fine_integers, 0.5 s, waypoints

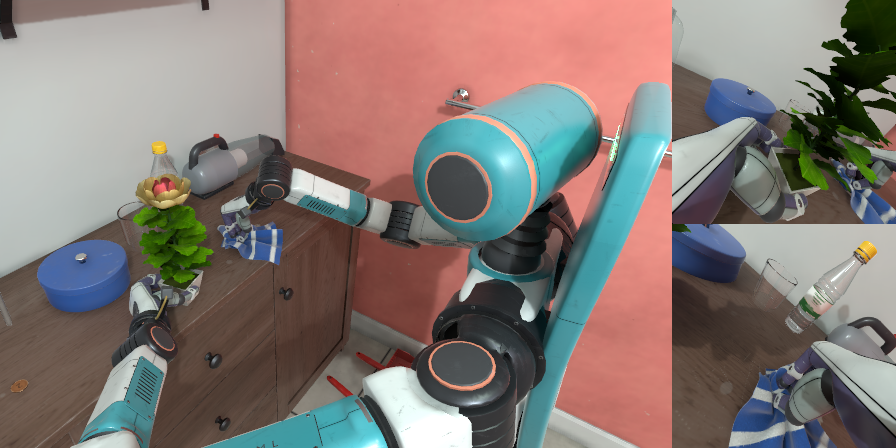R 678 -119 15, -1 0 -100, 100 0 -1, 0, tips 16 41 122, 21 53 120, 3 48 123, -12 47 120, -28 52 107. L 644 94 44, 14 -93 -34, -99 -14 -2, 54, tips 15 -10 123, 21 -81 123, 5 -77 124, -12 -73 120, -28 -74 108. Camera 48 513 659, 41 -72 -56, -85 -53 6
67803,-11856,1544,-22235,-22126,67,0,1580,4055,12207,2131,5259,12045,288,4839,12324,-1224,4717,11984,-2769,5235,10669,64425,9449,4391,15769,-13905,11272,5365,1525,-1024,12304,2080,-8084,12296,456,-7695,12359,-1238,-7320,11971,-2752,-7405,10771

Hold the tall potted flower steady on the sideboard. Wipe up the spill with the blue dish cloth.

70204,-18635,1044,-22203,-22215,16,0,2194,7835,9719,1916,3055,10943,572,3582,11630,-1225,4715,11983,-2665,5093,10681,64471,9375,4389,15758,-13918,11266,3912,1479,-1908,12105,2112,-7176,12296,504,-7235,12288,-1225,-7121,11926,-2744,-7375,10806
